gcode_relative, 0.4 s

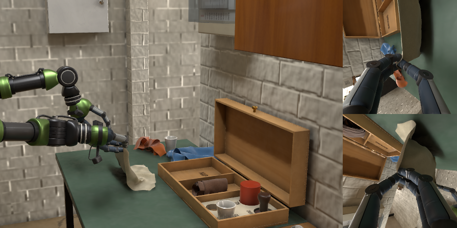R 455 -60 165, 76 45 -47, -63 68 -37, 0, tips 0 -4 145, 12 4 147, -12 2 148. L 457 178 164, 75 -24 -61, -58 19 -79, 0, tips 0 2 145, 12 -4 146, -12 -3 148. Base. Camera 109 -1396 586, 35 91 -23, 93 -36 0

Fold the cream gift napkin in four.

T1 G91 G1 X-30.5 Y0.3 Z-34.1 A-6.0 B-0.4 C3.1 S0.0
T2 G91 G1 X-30.2 Y0.5 Z-34.5 A0.6 B2.4 C-1.3 S0.0
